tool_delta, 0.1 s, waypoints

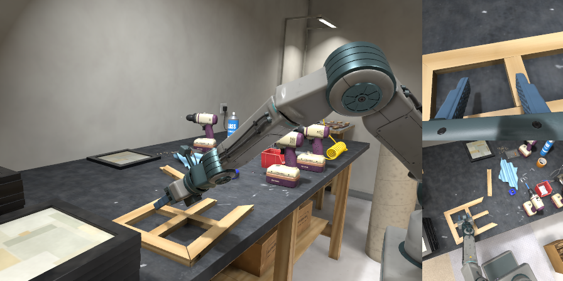R -113 338 790, -62 62 48, 61 -1 79, 58. Base. Camera 402, 1 20 98, 100 -3 0

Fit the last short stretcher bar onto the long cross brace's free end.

R566615568490501508500 B500500500
